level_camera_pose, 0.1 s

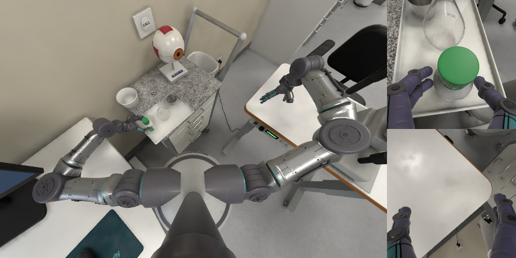R 343 471 317, 0 100 0, -100 0 -4, 83, tips 0 -50 96, 8 49 97, -8 49 97. L -225 561 247, 59 69 41, 56 0 -83, 43, tips 0 30 96, 8 -25 97, -8 -24 97. Camera 631, 0 93 36, 100 0 0
R586618329500600500400500496083t500500500i500500500m500500500 L444640312559569541556500417043t500500500i500500500m500500500

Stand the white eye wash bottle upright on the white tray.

L441633310559570541556500417051t500505500i500494500m500493500
